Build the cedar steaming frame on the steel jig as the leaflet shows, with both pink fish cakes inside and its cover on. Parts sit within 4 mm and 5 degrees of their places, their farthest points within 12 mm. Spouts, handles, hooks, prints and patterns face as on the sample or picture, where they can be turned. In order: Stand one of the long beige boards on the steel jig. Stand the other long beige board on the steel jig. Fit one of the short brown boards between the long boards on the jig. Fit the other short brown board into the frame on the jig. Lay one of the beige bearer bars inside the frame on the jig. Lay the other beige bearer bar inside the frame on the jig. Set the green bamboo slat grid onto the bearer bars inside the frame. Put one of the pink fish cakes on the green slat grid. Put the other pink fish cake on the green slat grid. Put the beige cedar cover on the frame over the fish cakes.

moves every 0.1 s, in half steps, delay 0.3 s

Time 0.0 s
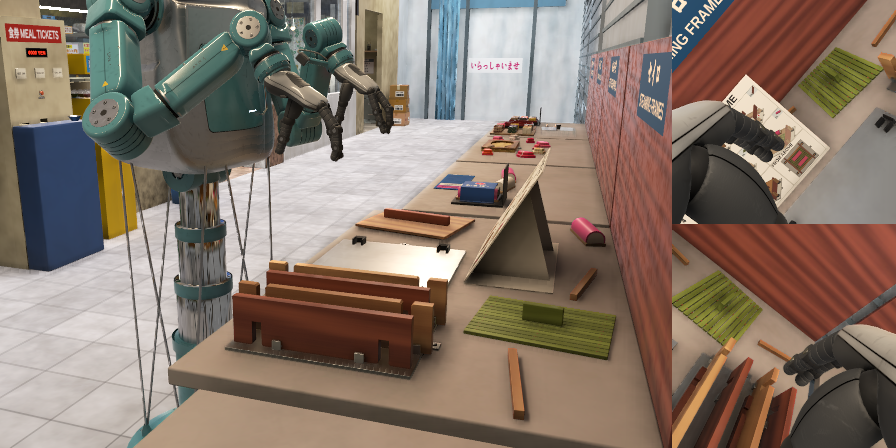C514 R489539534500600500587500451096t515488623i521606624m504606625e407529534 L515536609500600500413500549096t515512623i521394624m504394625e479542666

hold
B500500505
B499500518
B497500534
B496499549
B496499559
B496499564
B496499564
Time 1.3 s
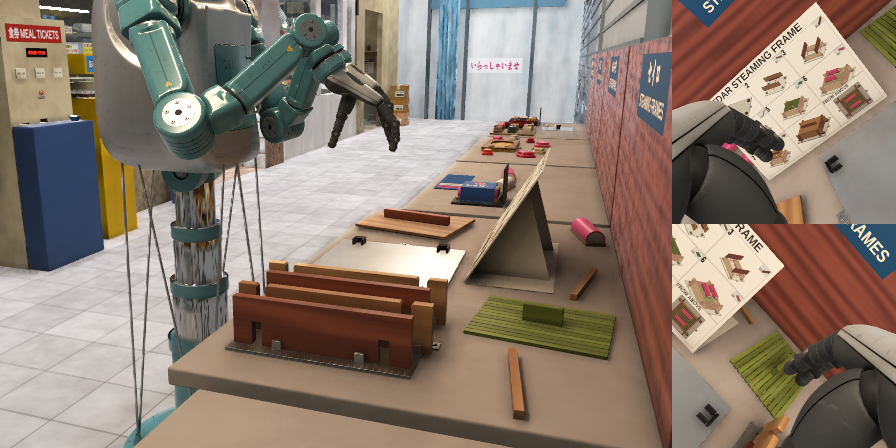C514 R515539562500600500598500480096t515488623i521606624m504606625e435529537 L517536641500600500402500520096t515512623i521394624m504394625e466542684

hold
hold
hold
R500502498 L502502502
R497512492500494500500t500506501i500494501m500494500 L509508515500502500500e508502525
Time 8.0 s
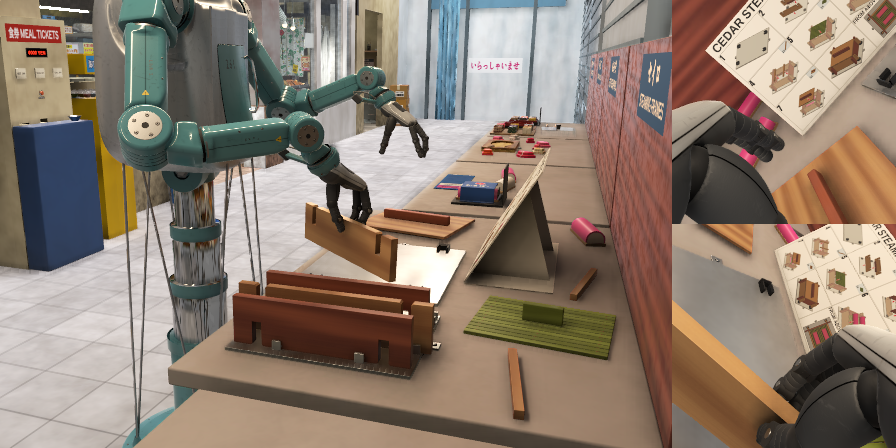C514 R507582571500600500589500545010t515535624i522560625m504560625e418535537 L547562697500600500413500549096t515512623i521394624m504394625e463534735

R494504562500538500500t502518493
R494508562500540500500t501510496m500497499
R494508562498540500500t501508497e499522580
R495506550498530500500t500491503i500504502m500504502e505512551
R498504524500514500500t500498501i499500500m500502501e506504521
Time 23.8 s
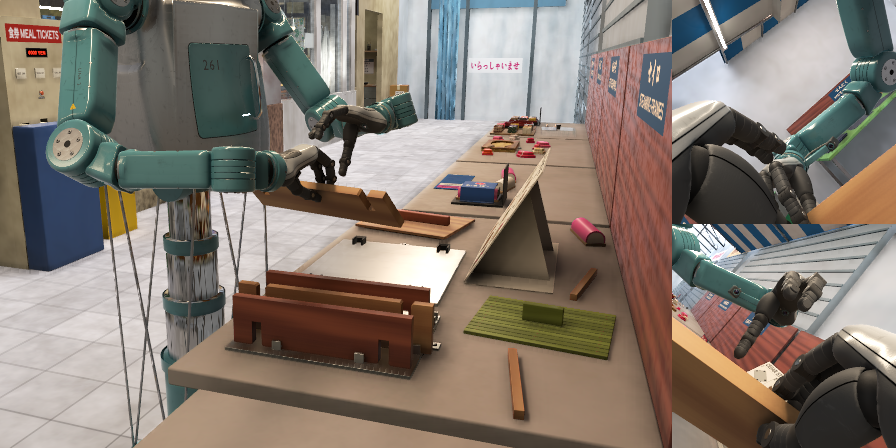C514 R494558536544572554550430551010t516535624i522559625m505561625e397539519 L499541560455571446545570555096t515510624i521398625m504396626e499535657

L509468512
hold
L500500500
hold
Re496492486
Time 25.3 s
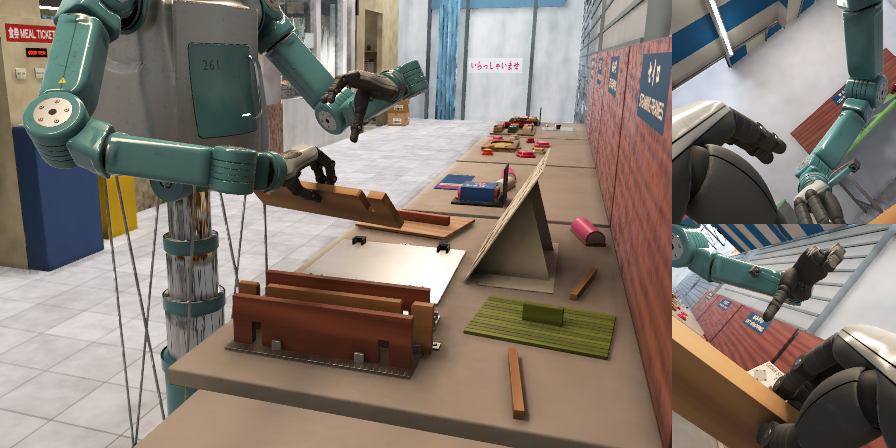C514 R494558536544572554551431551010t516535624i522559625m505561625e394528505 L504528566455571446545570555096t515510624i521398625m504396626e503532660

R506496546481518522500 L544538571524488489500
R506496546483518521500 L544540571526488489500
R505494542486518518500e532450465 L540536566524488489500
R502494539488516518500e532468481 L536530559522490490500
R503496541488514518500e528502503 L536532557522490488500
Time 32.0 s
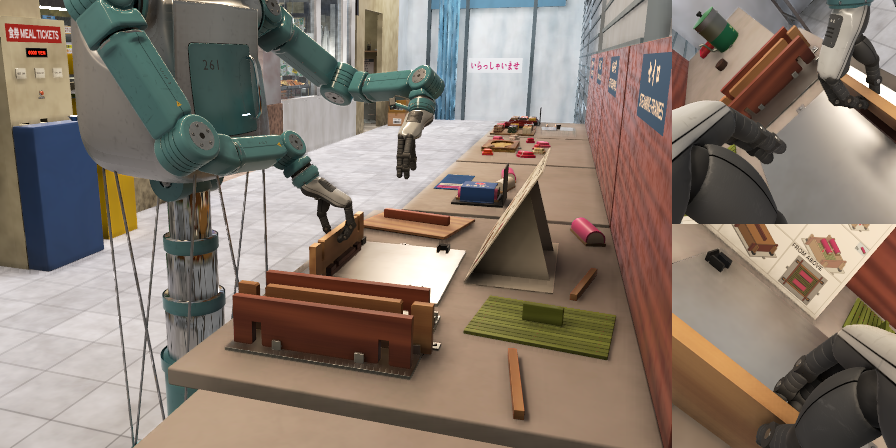C514 R501597605503600509594500467011t515534624i521560625m504560624e432539551 L544563629499600499534501594096t515510624i521398625m504396626e505517700

R500464500t500498500i500503500m500503500
R500446500t500494500i500505500m500504500e513490486
R500438500e519486485
R500448500m500503501e518486489
R499464498e516488491
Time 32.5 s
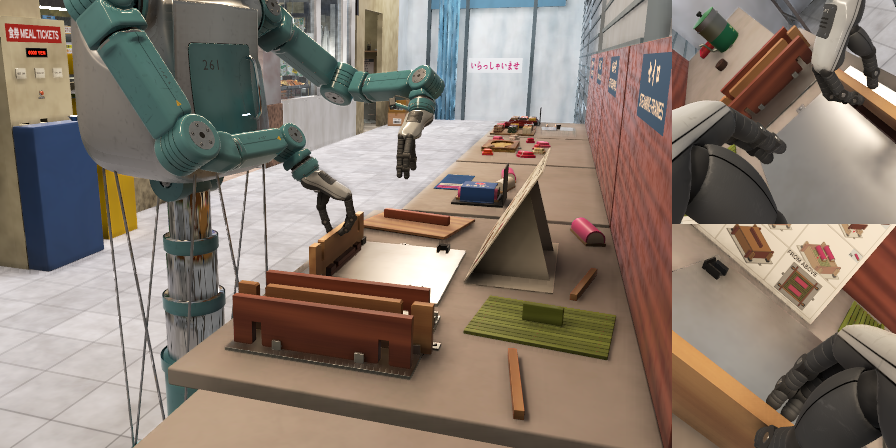C514 R501590605504600509594500467019t515531624i521564625m504564624e433539549 L544563629499600499534501594096t515510624i521398625m504396626e505517700

R500482500
hold
hold
hold
B502497498
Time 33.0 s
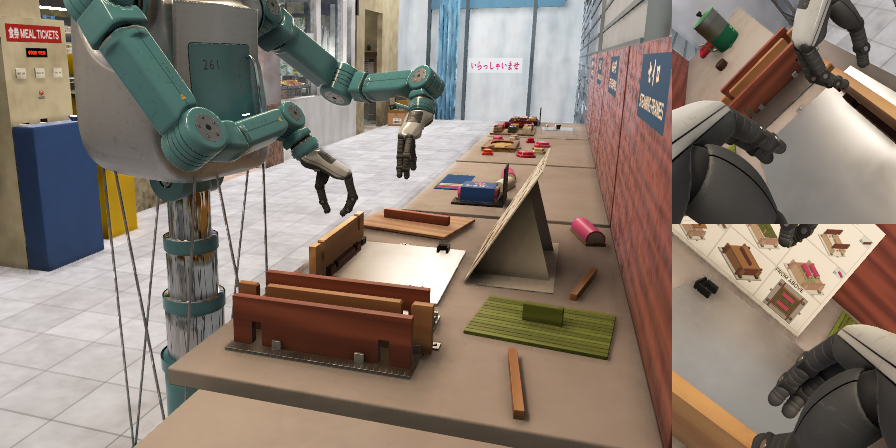C514 R501581605503600509594500467025t515527624i521567625m504567625e437536547 L544563629499600499534501594096t515510624i521398625m504396626e505517700

B506488493
B511475487
L500500492502500499500 B517463480
B521455475
B524449473
B524447472
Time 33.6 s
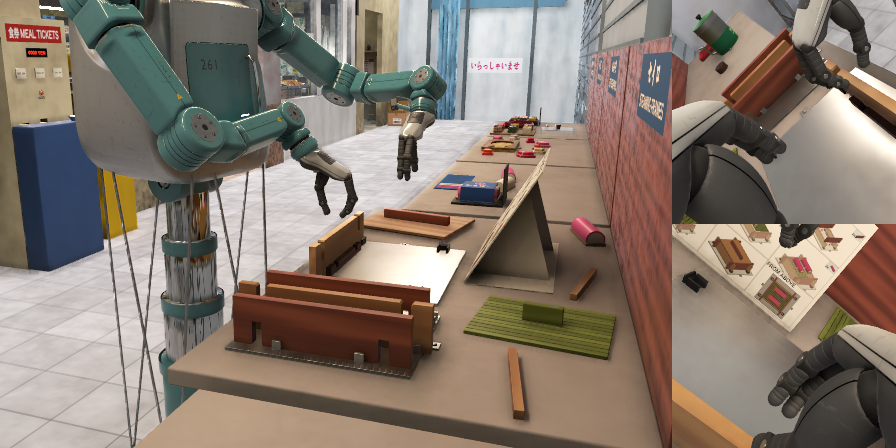C514 R500581595504600508593500465025t515527624i521567625m504567625e433536535 L544563618499600499536501593096t515510624i521398625m504396626e507517685

B523449472
L498498501 B521454474
B518462479
B513473485
B507485492
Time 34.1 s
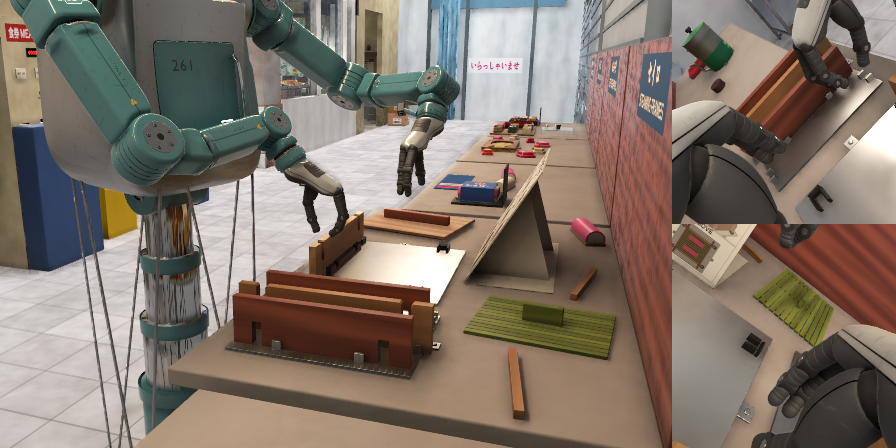C514 R494581555505600508589500455025t515527624i521567625m504567625e421536503 L540563572500600500546500589096t515510624i521398625m504396626e511517644

R500500504
hold
hold
hold
hold
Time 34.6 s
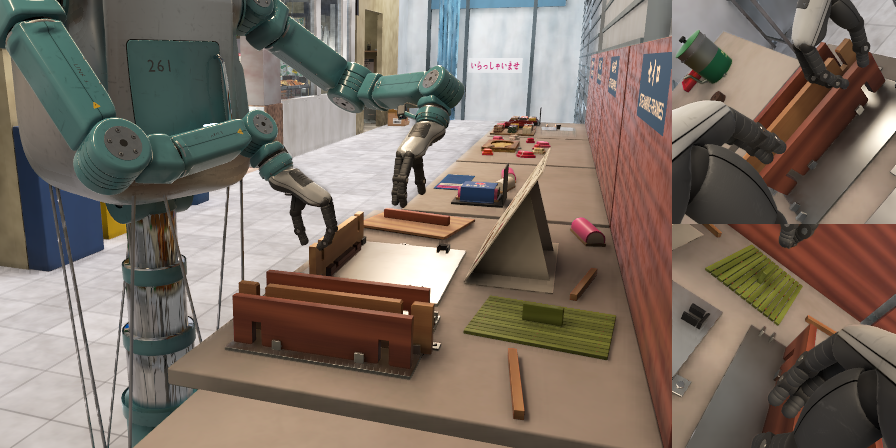C514 R491581540505600508587500451025t515527624i521567625m504567625e417536494 L537563556500600500550500587096t515510624i521398625m504396626e511517633

hold
hold
R494494483 L490506487t500496501i500501500m500502500
R489488461500502500500 L478512468500498500500t500490501i500506500m500507500
R481482436500504500500 L465520448500496500500t500487501i500509500m500511500
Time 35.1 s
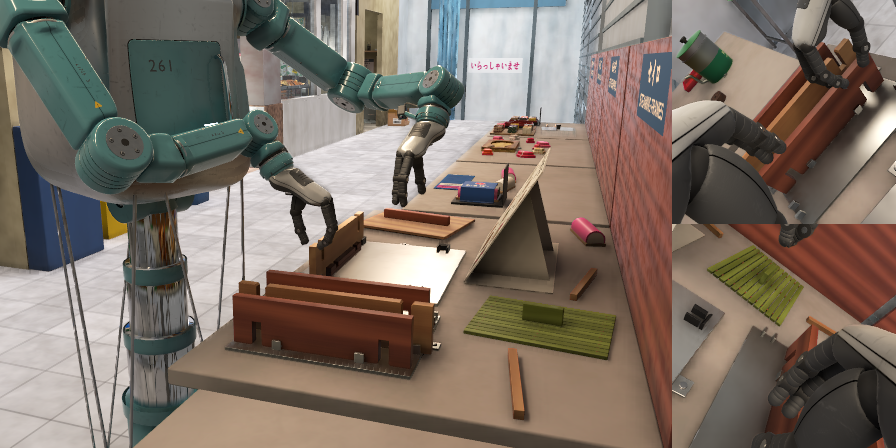C514 R491581541505600508587500451025t515527624i521567625m504567625e417536495 L537563557500600500550500587096t515510624i521398625m504396626e511517633

R475476419498506501500 L454524435500494500500t500489500i500507499m500511500
R473472409499508503500e466486432 L446526426500492500500t500491499i500508499m500512500
R470470403499510503500e465480430 L443528421500492500500t500491500i500510500m500512500
R471468401499510503500 L442528419499492498500t500489500i500511500m500512500
R470470402497510504500 L442528419499492498500t500489500i500512500m500512500
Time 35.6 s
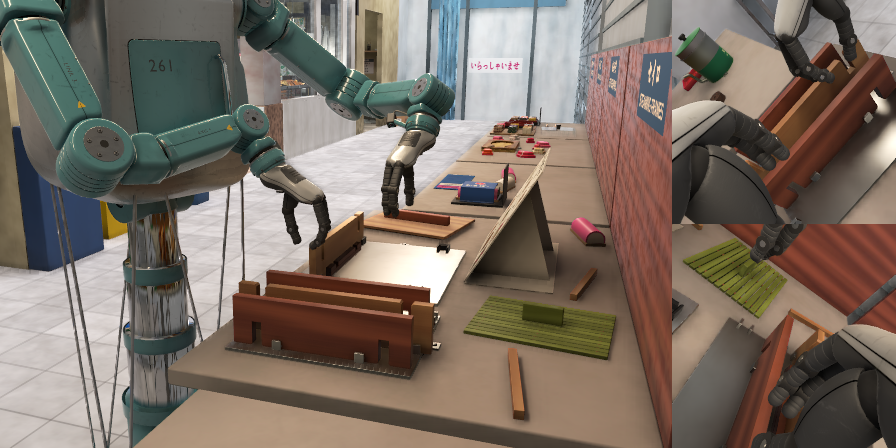C514 R486577526505600507586500448025t515527624i521567625m504567625e410535481 L529568545499600500547500588073t515496625i521408626m504408626e509523626

R470470402496510502500 L442528419500490500500t500491500i500512500m500512500
R470470402496510502500e455470442 L443528421498490501500t500491500i500512500m500511500
R471470401497510504500 L443530421497492499500t500491500i500506500m500506500
R472470403499510503500 L444534422499492498500t500496500i500504500m500503500
R470470403499510503500 L450538431500494500500t500500499
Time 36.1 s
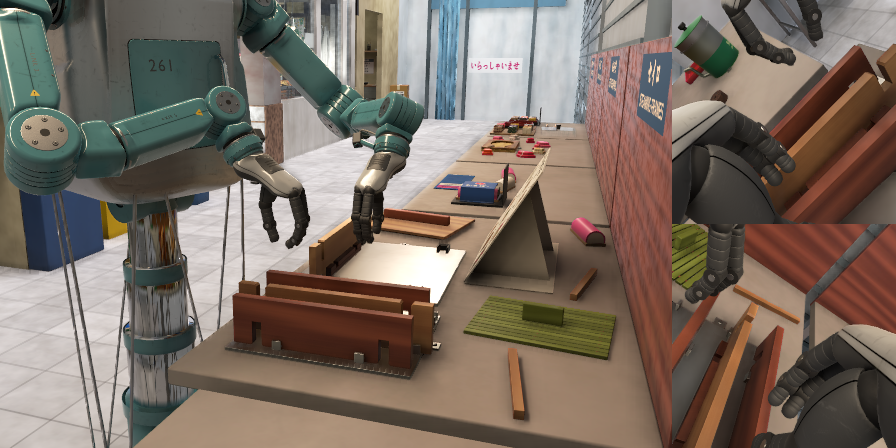C514 R478569500504600505581500441025t515527624i521567625m504567625e398529465 L513575523500600501539500592039t515481625i521426626m504428626e504531610

R470470402496510502500 L460540443500494500500t501496499i500505499m500502499
R470470402496510502500e452456458 L475536465t500498500i500501500m500501500
R471470401496510502500 L490530487
R471468401498510501500 L499518498
R470470403499510503500 L500506500
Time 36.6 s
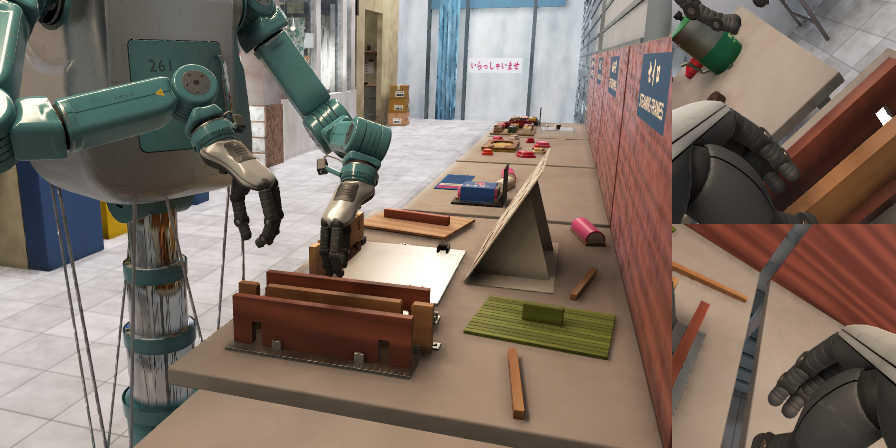C514 R470560473502600503575500434025t515527624i521567625m504567625e384519452 L500585505500600501533499594026t515474624i521434625m504433625e496536596

R470470402497510504500
R470470403496510502500
R473472409498508501500
R476476421498506501500
R482482442e478472490
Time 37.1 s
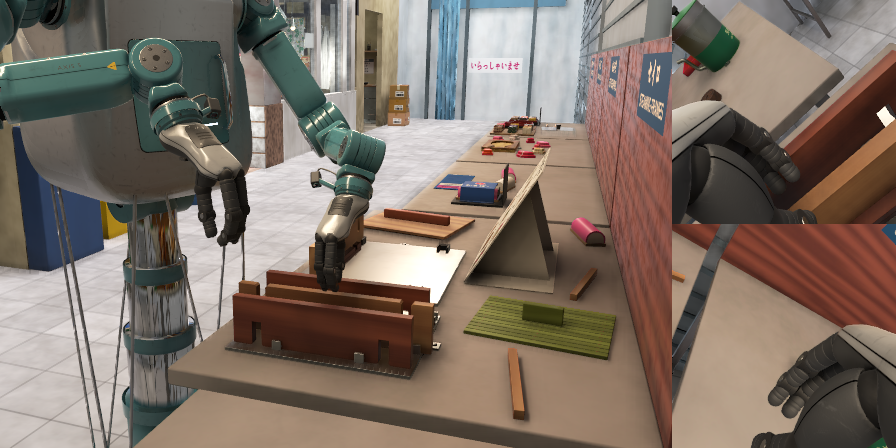C514 R462552446500600501568501427025t515527624i521567625m504567625e372508446 L500588504500600500533500594026t515474625i521433626m504433626e496537596

R488488464
R494494483
hold
hold
hold
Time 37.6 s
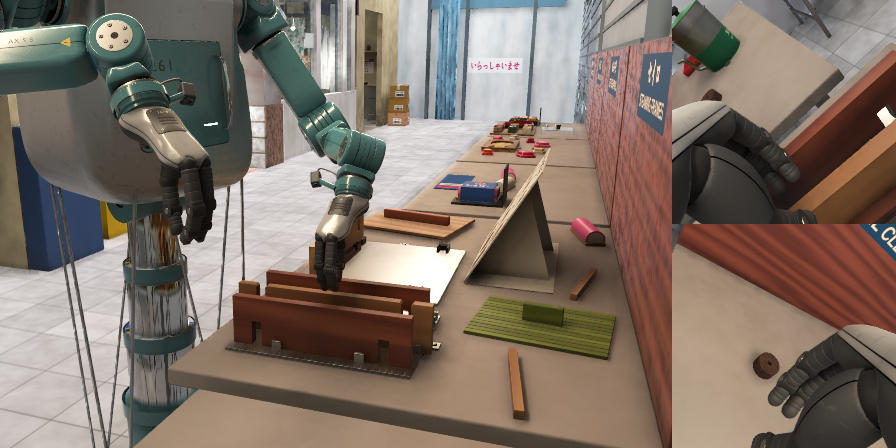C514 R457547430500600500566500425025t515527624i521567625m504567625e367502444 L500588504500600500533500594026t515474625i521433626m504433626e496537596

R500500500
L500506500
L499518498
L497530499
L497536499
L500534500t500494500i500506500m500506500
L500524500t500490500
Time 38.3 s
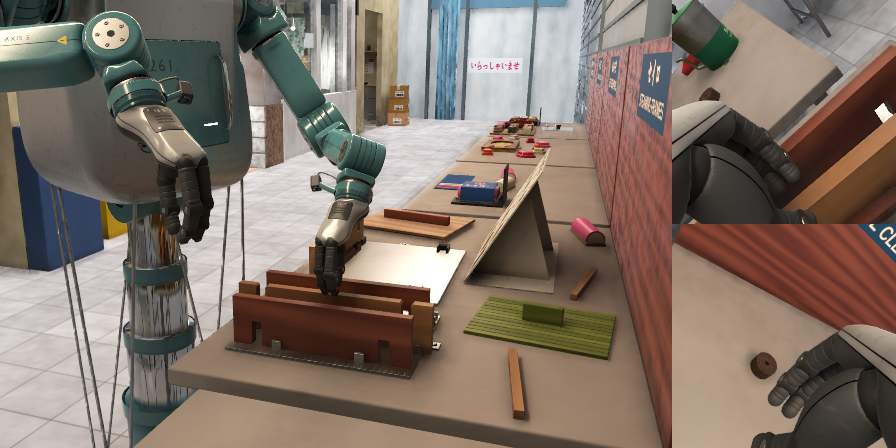C514 R457547430500600500566500425025t515527624i521567625m504567625e367502444 L499592504500600500533500594026t515474625i521433626m504433626e495537595

L500514500t500495500i500506500m500506500
Lt500495500i500506500m500506500
Lt500496499i500504499m500502499
Lt501487496i500508497m500503498
Lt502481492i499510495m500504497
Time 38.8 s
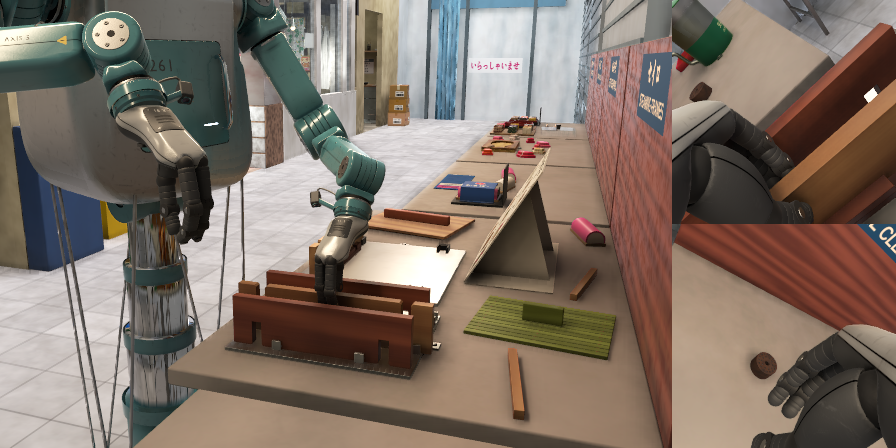C514 R457547430500600500566500425025t515527624i521567625m504567625e367502444 L499597504500600500533500594013t515467625i521439626m504439626e493538594

Lt502484494i499509496
L500500500t502484494i499511496m500506497
Lt502481493i500514495m501508497
Lt502479492i500515495
Li499515495
hold
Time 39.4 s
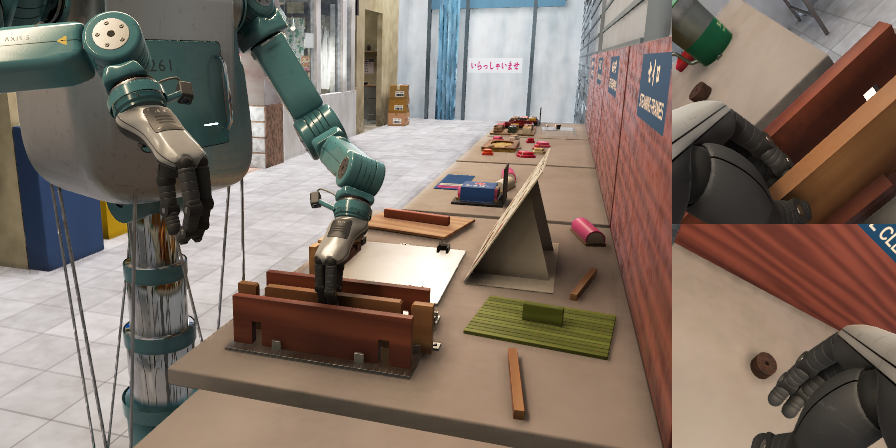C514 R457547430500600500566500425025t515527624i521567625m504567625e367502444 L499598504500600500533500594010t515465624i521441625m504440625e493538594

L500494500
L500484500t502481493i499513495
L500466500
L500446500t502482494i499512496m500506498
L500424500500492500500
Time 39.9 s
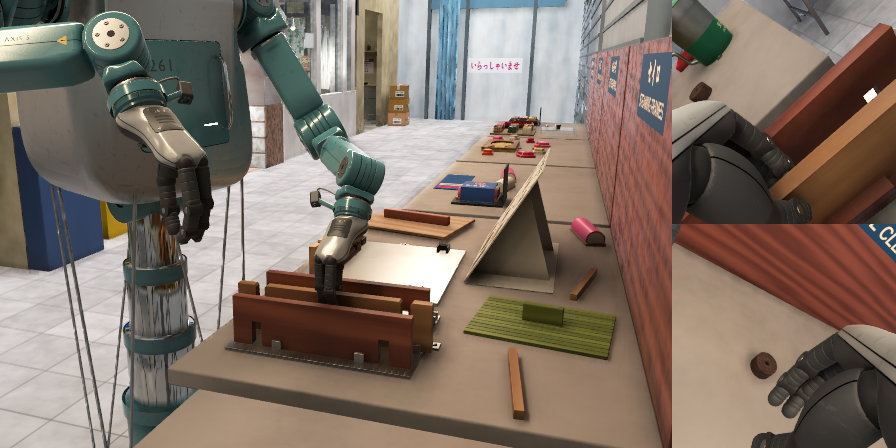C514 R457547430500600500566500425025t515527624i521567625m504567625e367502444 L499597504500600500533500594010t515465624i521441625m505440625e493538594

L502406499500482500500t502483495i500511496
L509408514500474500500t502484495
L523428540500468500500t501485495i500511496
L537454560500464500500t501486495i499509496m500505497
L545472574500462500500t501487496i499508497m500505498
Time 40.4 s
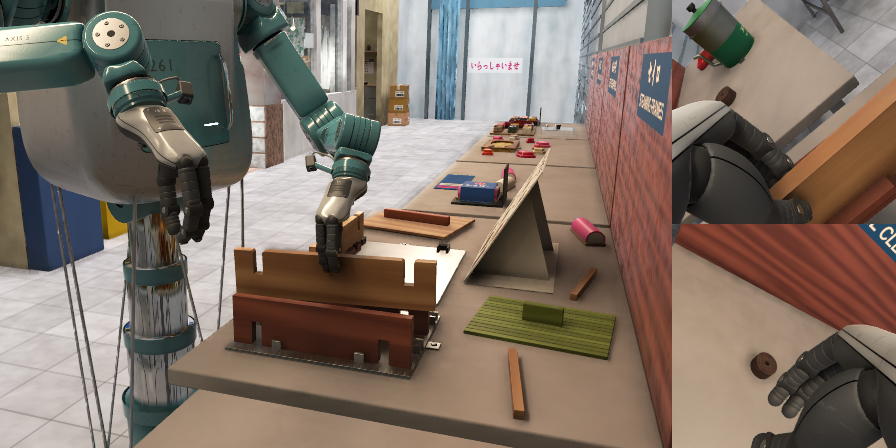C514 R457547430500600500566500425025t515527624i521567625m504567625e367502444 L500576505500600500522500598010t515466624i522441626m504440626e497536598

L548486579501462502500
L548492579501464502500t502486495i499509497e488500574
L550496578500464500500
L550498578500464500500
L548500579500464500500
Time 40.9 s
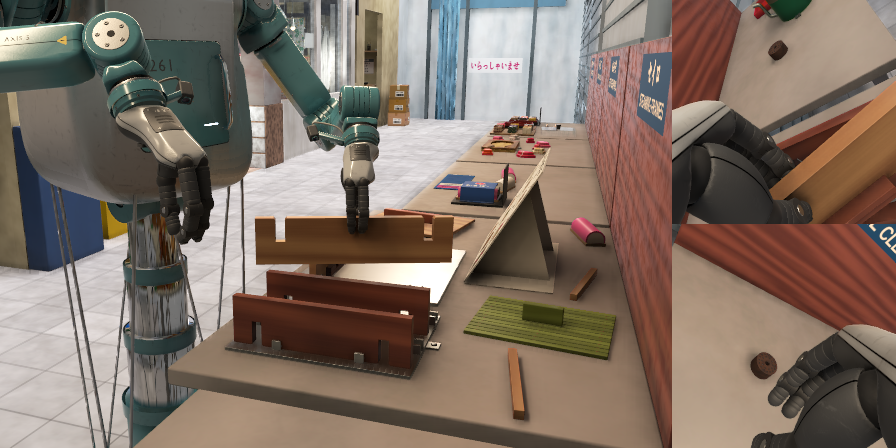C514 R457547430500600500566500425025t515527624i521567625m504567625e367502444 L510569522500600500491500600010t515466624i521441625m504440626e498536613

L549504581502464499500t501485495i499510496
L549506581502462499500
L548506579502462499500m500506498
L548508579500464500500t502484495i500511497
L550512578500464500500m500506497
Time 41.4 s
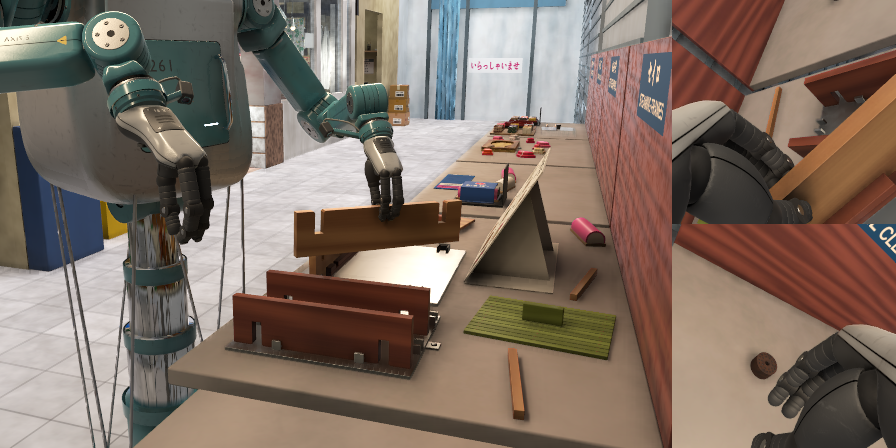C514 R457547430500600500566500425025t515527624i521567625m504567625e367502444 L525569546500600500455500589010t515466624i521441625m504440626e492532636

L548514579502462499500
L548516579502462499500
L548520579500464500500t501486495i499509496m500505498
L547522577500464500500t501486496
L546528575502464499500t501487496i499508497m500504498
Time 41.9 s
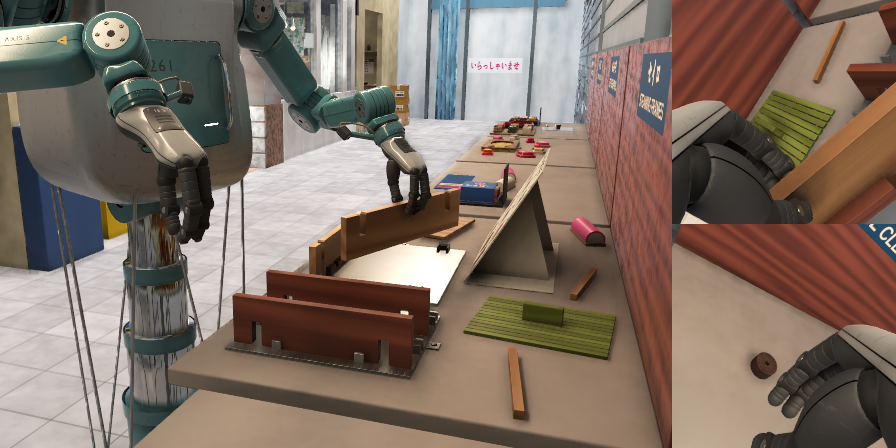C514 R457547430500600500566500425025t515527624i521567625m504567625e367502444 L537572565500600500429500571010t515466624i521441626m504441625e487529646

L545534574502464499500
L543542568502466499500t501486495
L535554556500474500500
L522554538500484500500
L510542517502492499500t501485495i500510496m501505498
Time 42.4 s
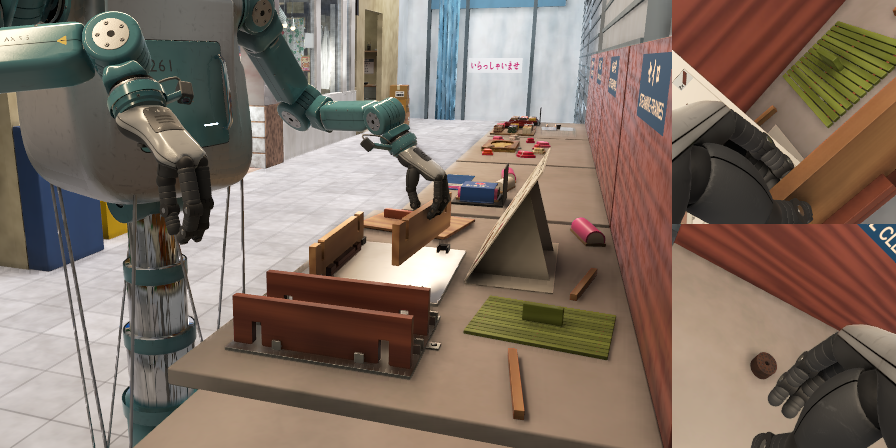C514 R457547430500600500566500425025t515527624i521567625m504567625e367502444 L550580586500600500410500543010t515466624i521441625m504441625e481529652

L504526503502496499500t501484495i500511496
hold
hold
Lm500506497
hold
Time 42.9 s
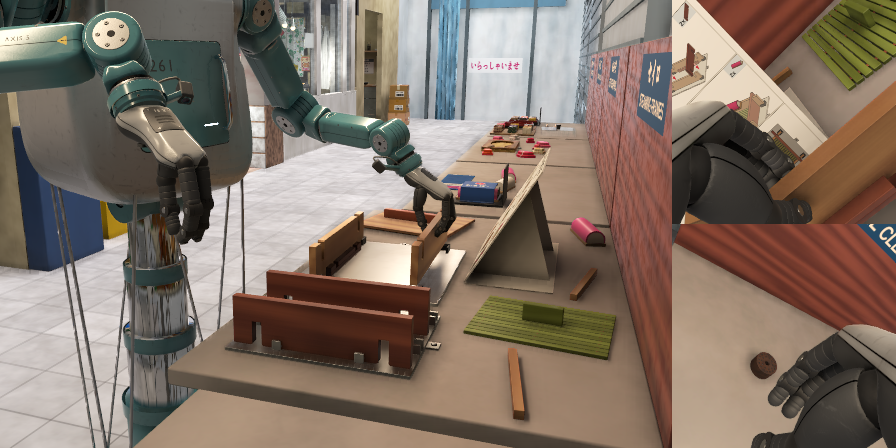C514 R457547430500600500566500425025t515527624i521567625m504567625e367502444 L554591593499600500406499533010t515466624i521441625m504440625e477532649

L500500500502500499500
L500504500504500498500
L499506498
L499508498
L502510499
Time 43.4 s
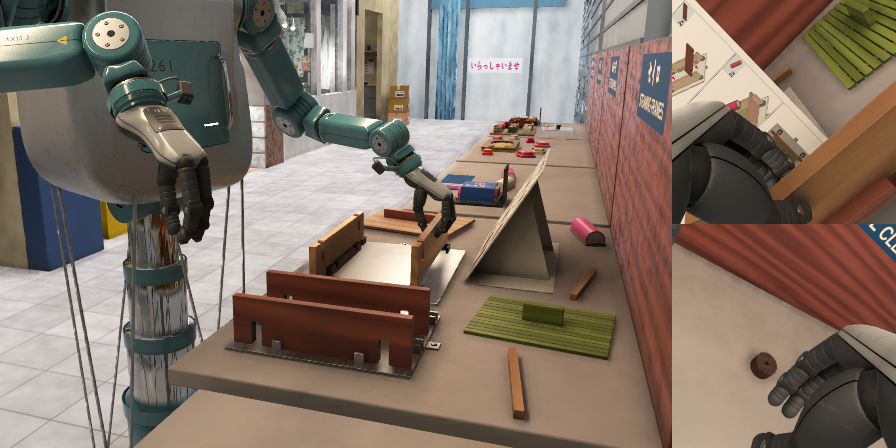C514 R457547430500600500566500425025t515527624i521567625m504567625e367502444 L554591593500600502406500533010t515466624i521441625m504440625e477533648

L503508496
L503506496
L504502503
L499502507
L494500505
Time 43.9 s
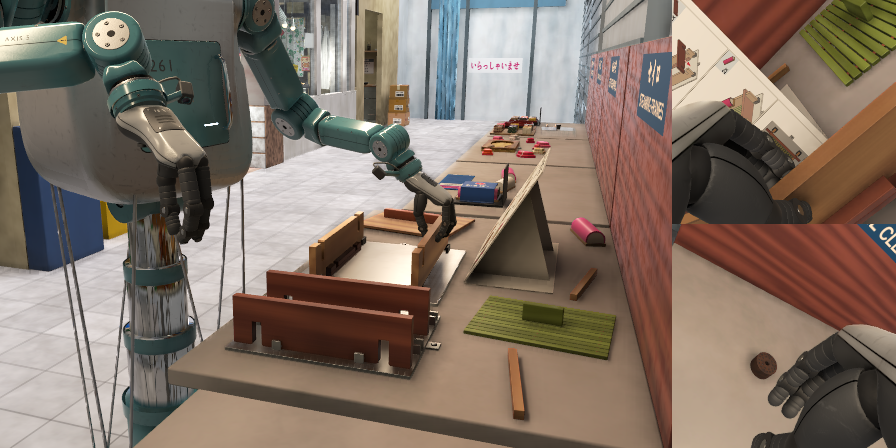C514 R457547430500600500566500425025t515527624i521567625m504567625e367502444 L554593592500600502406500533010t515466624i521441625m504440625e477533647

L492500502
L494502496
L497504495
L501506497
L503510501
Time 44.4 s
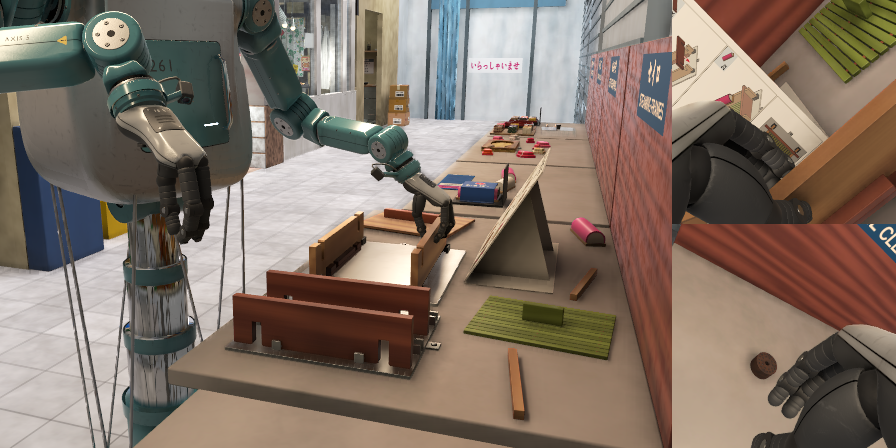C514 R457547430500600500566500425025t515527624i521567625m504567625e367502444 L553594593500600502406500533010t515466624i521441625m504440625e476533648

L503510501
L503510501
hold
L500502500
hold
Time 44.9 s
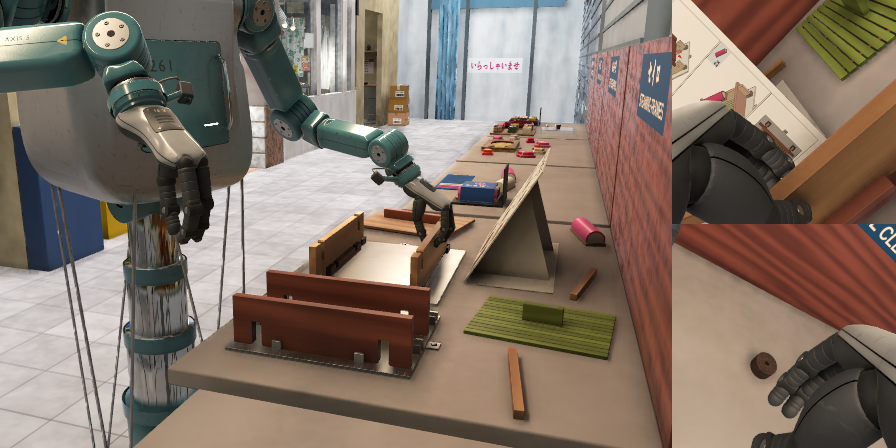C514 R457547430500600500566500425025t515527624i521567625m504567625e367502444 L554597593500600502406500533010t515466624i521441625m504440625e476534646

hold
L500500500t501491497i499506498m500503499
Lt500499500i500501500m500501500
L500498500t500501500i500499500m500499500
L500494500t500501500i500498500m500498500
L500480500t500501500i500498500m500498500
L499462498t500502500i500497500m500497500
L487448482500508500500t500506500i500494500m500494500
L475444465500518500500t500502500i500499500m500499500
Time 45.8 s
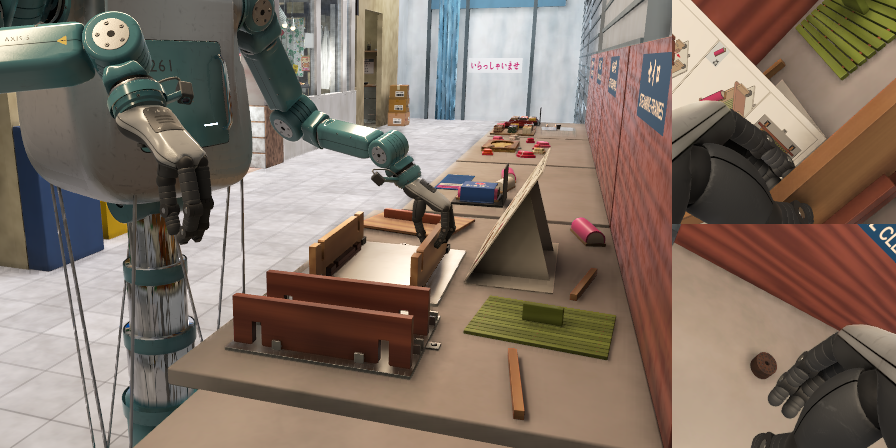C514 R457547430500600500566500425025t515527624i521567625m504567625e367502444 L554596592500600502406500533014t515468625i521439626m504439625e477534647

L467456453500528500500t500506500i500495500m500495500
L464474446500534500500i500496500
L462484443501536502500
L463488444501536502500
L463490444500538500500
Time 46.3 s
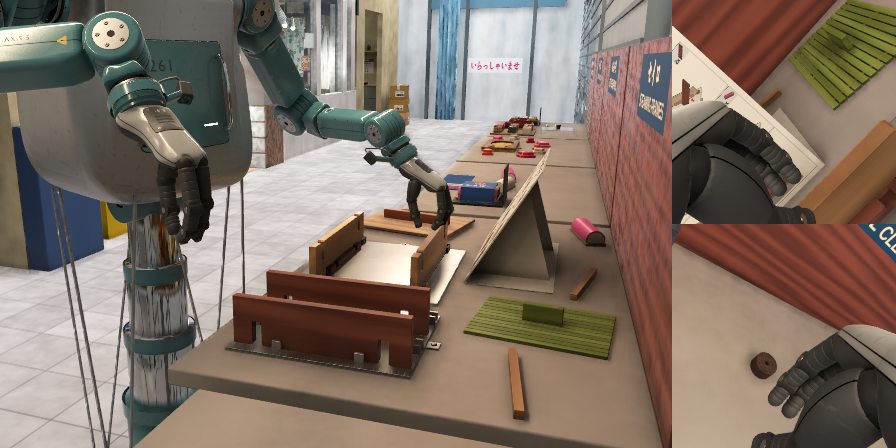C514 R457547430500600500566500425025t515527624i521567625m504567625e367502444 L549584586501600502410500544023t515472625i521435626m504434625e478531650

L463492444498538501500
L463494444499536503500
L463496444499536503500
L463496444498538501500
L463496444498538501500
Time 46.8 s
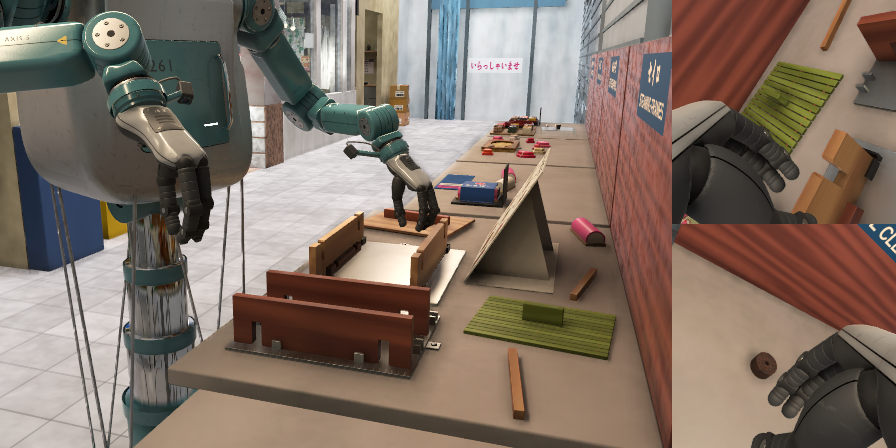C514 R457547430500600500566500425025t515527624i521567625m504567625e367502444 L538581570501600502433499574030t515476625i521431626m504431625e486528649

L463498444500536500500
L464500446500536500500
L463500444498536501500
L461500445499536503500
L461502445499538503500
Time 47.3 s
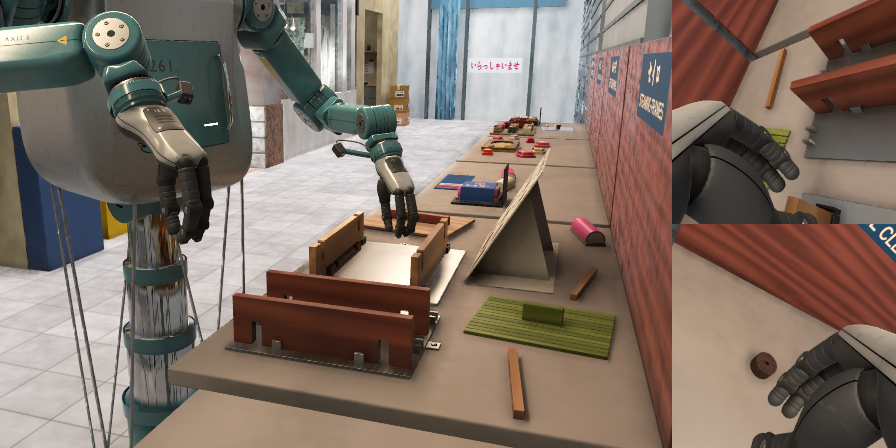C514 R457547430500600500566500425025t515527624i521567625m504567625e367502444 L529580556501600502459499591030t515476625i521431626m504431625e491528644

L463504444500538500500
L463504444500536500500
L463504444498536501500
L463506444499536503500
L463510444499536503500
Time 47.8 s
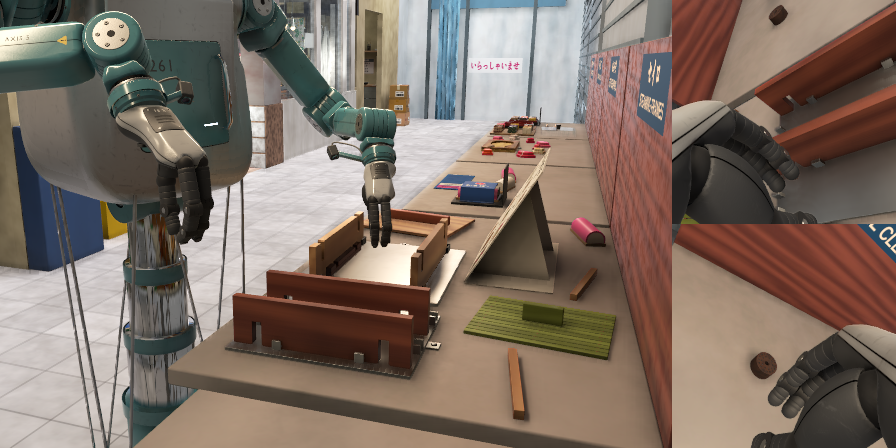C514 R457547430500600500566500425025t515527624i521567625m504567625e367502444 L518581539501600501496499600030t515476625i521431626m504431625e498531630

L463516444498532501500
L465522448500526500500
L475526465500518500500
L488526484
L496516495
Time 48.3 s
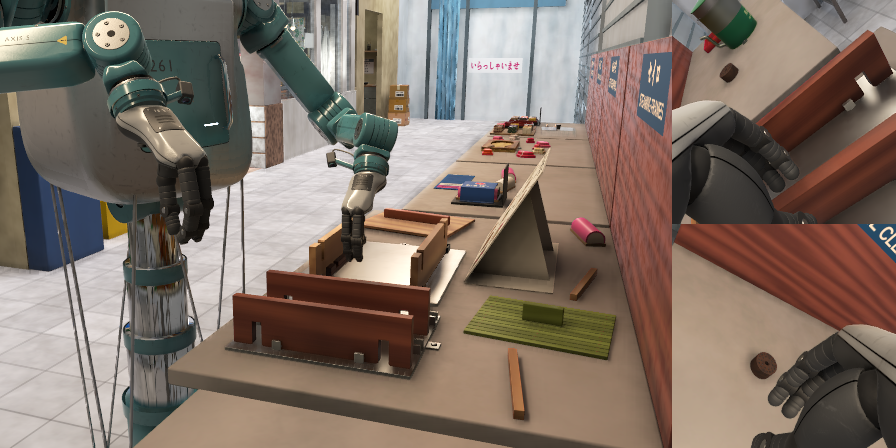C514 R457547430500600500566500425025t515527624i521567625m504567625e367502444 L508584524500600500528500596030t515476625i521431626m504431625e500534614

L500506500500500500500
hold
L500500500
L500502500
L500512500
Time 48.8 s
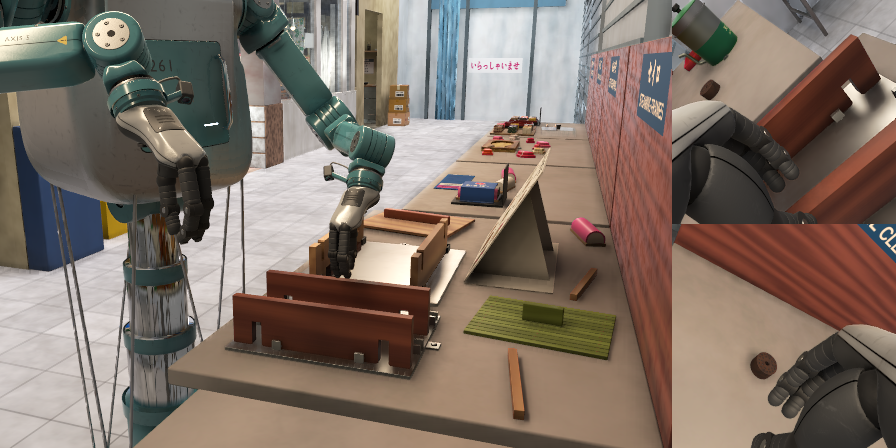C514 R457547430500600500566500425025t515527624i521567625m504567625e367502444 L505588521500600500533500594030t515476625i521431626m504431625e499535612

L499524498
L499534498
L499536498t501495500i500503500m500503500
L500530500t501489500i500509500m500509500
L500520500t500495500i500507500m500506500
Lt500492498i500505499m500502499
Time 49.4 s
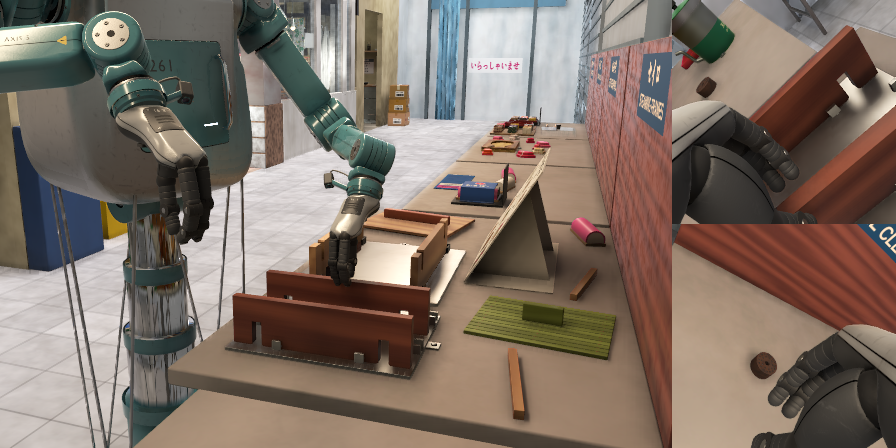C514 R457547430500600500566500425025t515527624i521567625m504567625e367502444 L505593521500600500533500594030t515476625i521431626m504431625e498536611

Lt500498500i500503500m500502500
Lt500496500i500504500m500505500
Lt500502500i499500500m500504500
L500502500t500496499i500503499m500500499
Lt501487496i500507498m500501499
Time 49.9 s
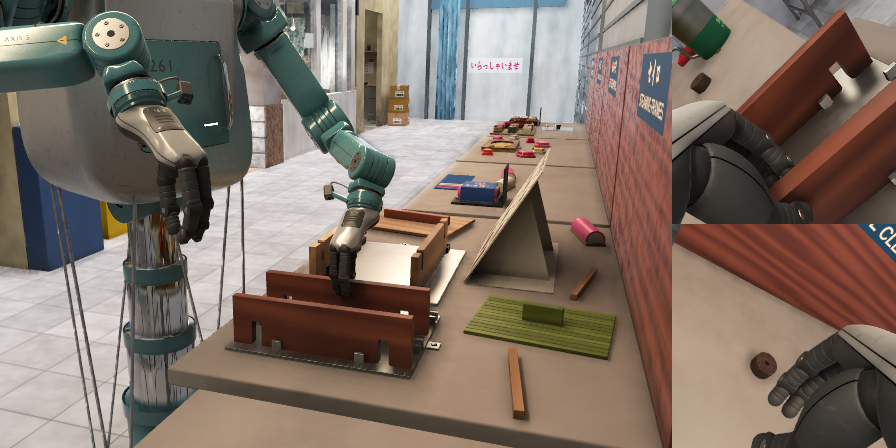C514 R457547430500600500566500425025t515527624i521567625m504567625e367502444 L505597521500600500533500594014t515467624i521439626m504438625e497537610

Lt502480493i499512496m500504498
Lt502478492i499514495m500506498
Li499515494m500507497
Lt502480493
L500498500t502481493
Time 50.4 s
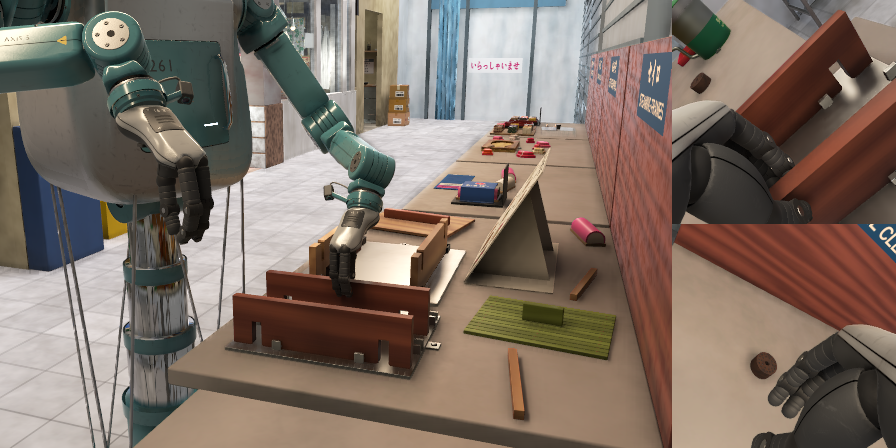C514 R457547430500600500566500425025t515527624i521567625m504567625e367502444 L505598521500600500533500594010t515465624i521440626m504439625e497537610

L500490500i499514495m501506498
L501476502
L501454502t502482493i499513495
L503438507
L512430536t502483494m500505498
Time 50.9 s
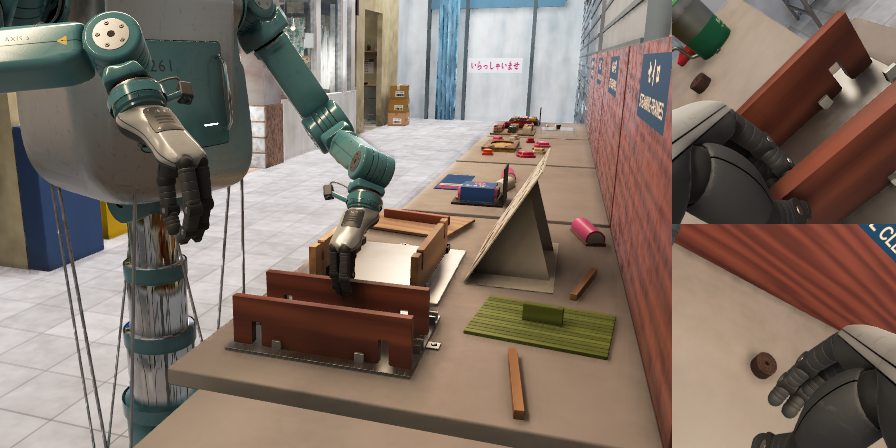C514 R457547430500600500566500425025t515527624i521567625m504567625e367502444 L505597521500600500533500594010t515465624i521441625m504440625e497537610

L521430568
L526442589e516466585
L529454599e509460591
L531464605
L533472604
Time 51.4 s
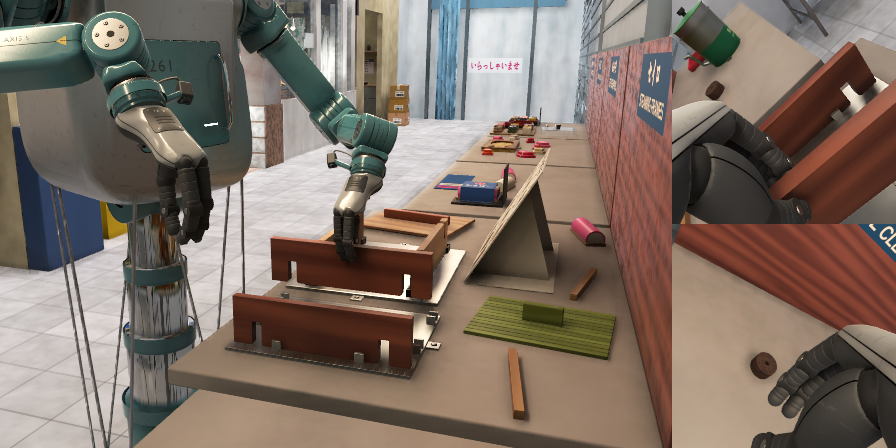C514 R457547430500600500566500425025t515527624i521567625m504567625e367502444 L508580531501600500533500594010t515465624i521441625m504440625e502530624

L534478606
L532480606
L533482608
L533484608
L532488606
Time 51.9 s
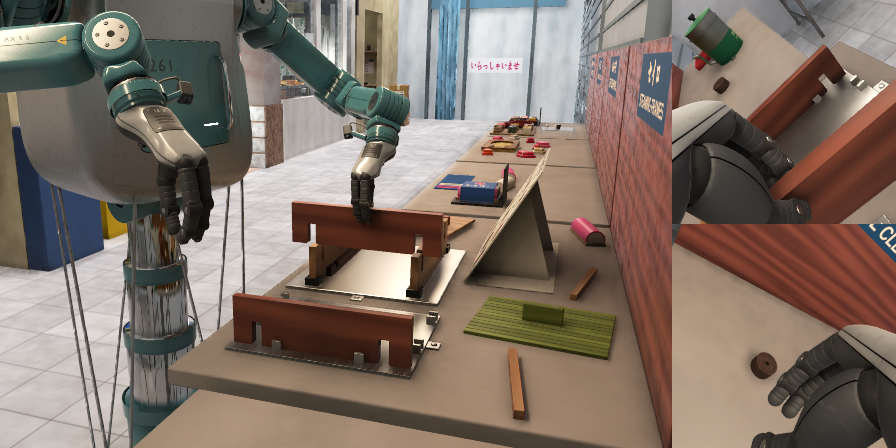C514 R457547430500600500566500425025t515527624i521567625m504567625e367502444 L517571559500600500533500594010t515465624i521441625m504440625e503513649

L530490603
L525492586501502502500e536350501
L519494569e548356471
L524496566e527400472
L524496575502498499500e501446493
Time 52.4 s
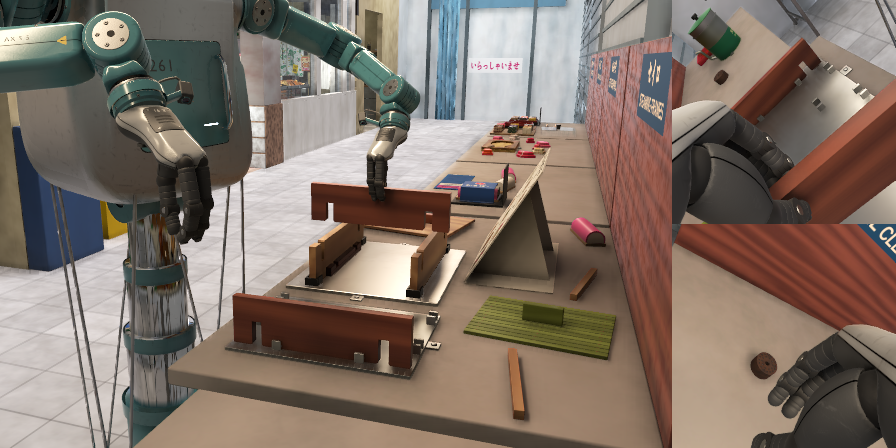C514 R457547430500600500566500425025t515527624i521567625m504567625e367502444 L525568585501600500533500594010t515465624i521441625m504440625e503489662

L528496593e485470511
L532498606500500500500t503484495i499512496e480486518
L531506609e482498517
L528516602
L525522592
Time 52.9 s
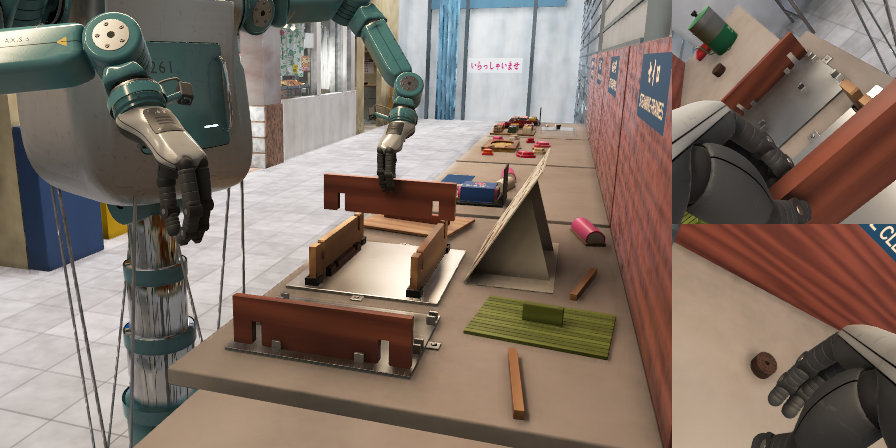C514 R457547430500600500566500425025t515527624i521567625m504567625e367502444 L532567608501600500533500594010t515465624i521441625m504440625e507465660

L518528567t502485495
L509530533
L501524513t502486495i500511496m500504498
hold
L500502500
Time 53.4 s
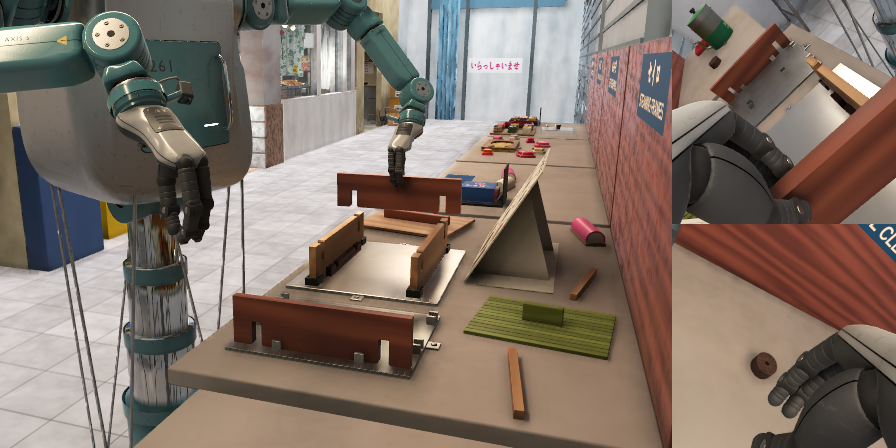C514 R457547430500600500566500425025t515527624i521567625m504567625e367502444 L539572631500600500533500594010t515465624i521441626m504440625e506472662

hold
Lt502485495i499511496
L501500497
L500504496496500502500
L501510497
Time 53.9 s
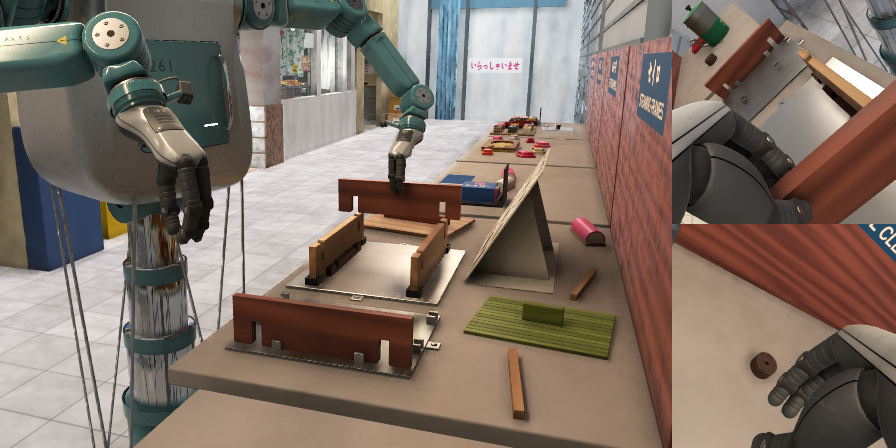C514 R457547430500600500566500425025t515527624i521567625m504567625e367502444 L539574632500600500533500594010t515465624i521441626m504440625e506473662

L502516499
L502520499
L499522498
L500518500
L500510500
